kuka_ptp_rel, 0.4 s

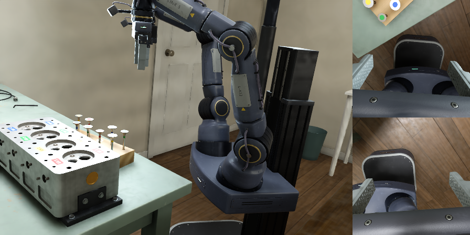R joints -14 5 6 75 -20 106 15, 382 -231 254, 0 0 -100, 0 -100 0, 110. L joints -32 25 2 51 -19 114 28, 435 102 291, 0 0 -100, 0 -100 0, 110. Torso joints 302. Base. Camera 536 1074 419, -22 -93 -29, -97 20 10

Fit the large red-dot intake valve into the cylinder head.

R: PTP_REL {A1 -0.04, A2 -0.16, A3 0.03, A4 0.11, A5 0.00, A6 0.02, A7 0.05}
L: PTP_REL {A1 -0.08, A2 -0.16, A3 0.02, A4 0.16, A5 -0.01, A6 -0.02, A7 0.08}
SET_base({forward 39.3, left -0.7, turn_left -6.34})
